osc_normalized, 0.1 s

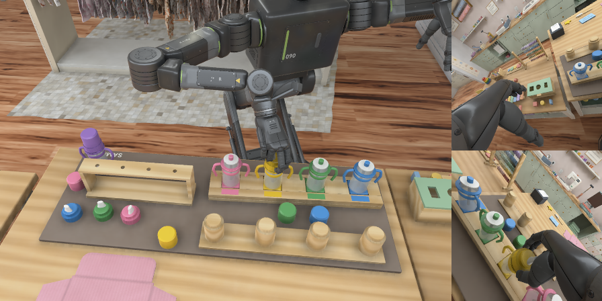R 429 -229 139, 0 0 -100, 100 4 0, 46, tips 15 17 124, 24 77 125, 6 77 125, -10 41 57, -22 41 53. L 374 244 351, 0 0 -100, -100 0 0, 96, tips 15 12 123, 21 -106 124, 4 -106 125, -13 -107 122, -28 -104 102. Base. Camera 1028 -556 855, -67 20 -71, 30 95 -1

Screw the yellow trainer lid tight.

[0.000, 0.000, 0.000, 0.003, -0.001, -0.113, 0.36, 0.000, 0.000, 0.000, 0.000, 0.000, 0.000, 0.000, 0.000, 0.000, 0.000, 0.000, 0.000, -0.001, 0.003, -0.006, 0.000, 0.000, 0.000, 0.000, 0.000, 0.000, -1.00, 0.000, 0.000, 0.000, 0.000, 0.000, 0.000, 0.000, 0.000, 0.000, 0.000, 0.000, 0.000, 0.000, 0.000, 0.000, 0.000, 0.000, 0.000]
